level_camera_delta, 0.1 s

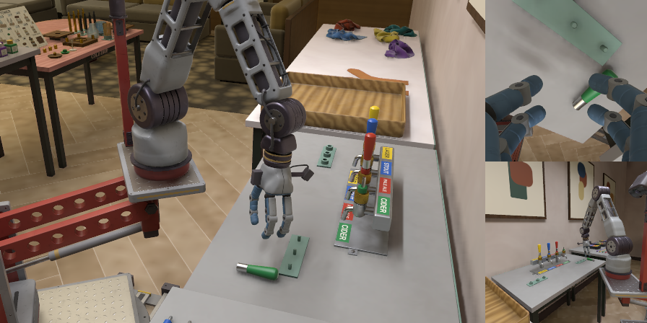R 69 611 906, -9 99 -11, 34 -7 -94, 46, tips 18 -31 147, 18 31 147, -18 31 147, -18 -31 147. Base. Camera 700, 1 45 89, 100 -2 0

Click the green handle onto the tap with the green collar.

R489506480503537491501i500501499m500500499r500500499
